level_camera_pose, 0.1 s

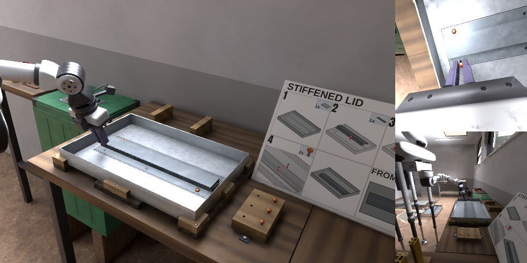R -265 474 812, 18 94 29, 85 -1 -52, 10. Base. Camera 540, 2 47 88, 100 -5 0
R434619453518594529585499448010 B500500500

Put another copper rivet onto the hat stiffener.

R434619453518594529585499448000
